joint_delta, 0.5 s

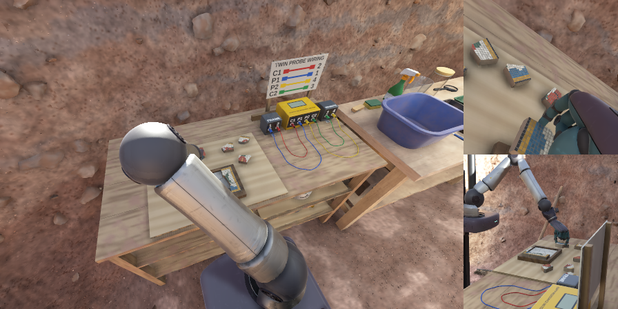R joints -43 46 -35 106 76 5 -40, 581 111 88, 0 0 -100, 99 -17 0, 30, tips 15 16 125, 15 77 125, 6 45 63, -10 42 56, -22 42 51. Torso joints 741. Base. Camera 16 128 784, 62 -23 -75, -34 -94 0

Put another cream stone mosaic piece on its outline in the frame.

R837412885549293366413485t502520496i502480496m500500500r499500500l500500499 B500500500
